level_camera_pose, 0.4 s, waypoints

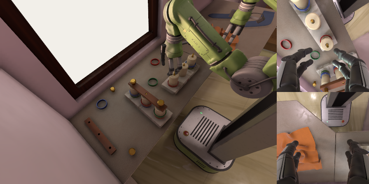R 467 465 666, 0 100 0, -69 0 -73, 126, tips 18 -74 147, 18 74 147, -18 74 147, -18 -74 147. L 110 460 465, 0 100 0, 23 0 -97, 56, tips 19 36 146, 18 -36 146, -18 -35 146, -18 36 146. Base. Camera 603, -7 81 58, 100 9 0
R617616417500600500431500427126t500500500i500500500m500500500r500500500 L528615366500600500523500403056t500500500i500500500m500500500r500500500 B500500500

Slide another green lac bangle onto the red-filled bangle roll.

L512628372500600500507500400057 B499500500
